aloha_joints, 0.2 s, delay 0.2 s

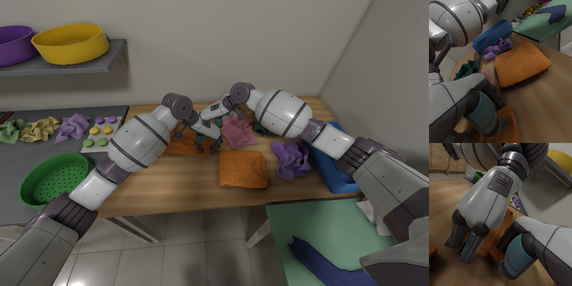R joints 69 41 -50 92 84 -61 -41, 735 -126 23, 3 10 -99, 31 95 10, 26, tips 21 35 153, 30 81 154, 6 82 154. L joints 69 18 -54 95 66 -82 -39, 640 -98 22, 3 10 -99, 11 99 10, 27, tips 21 -34 153, 30 -81 154, 6 -81 153. Torso joints 464. Base. Head -14 51. Camera 196 -18 618, 61 -15 -78, -24 -97 0
[1.206, 0.317, -0.941, 1.653, 1.151, -1.428, -0.686, 0.22, 0.021, -0.034, 0.153, 0.030, -0.081, 0.154, 0.006, -0.081, 0.153, 1.196, 0.719, -0.881, 1.599, 1.464, -1.062, -0.711, 0.22, 0.021, 0.035, 0.153, 0.030, 0.081, 0.154, 0.006, 0.082, 0.154, 0.464, 0.000, 0.000, 0.000, -0.247, 0.894]

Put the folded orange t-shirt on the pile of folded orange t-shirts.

[1.193, 0.327, -0.926, 1.652, 1.170, -1.414, -0.706, 0.14, 0.021, -0.039, 0.153, 0.030, -0.076, 0.154, 0.006, -0.075, 0.154, 1.212, 0.706, -0.896, 1.591, 1.444, -1.080, -0.702, 0.13, 0.021, 0.040, 0.153, 0.030, 0.076, 0.154, 0.006, 0.074, 0.155, 0.464, 0.000, 0.000, 0.000, -0.247, 0.894]
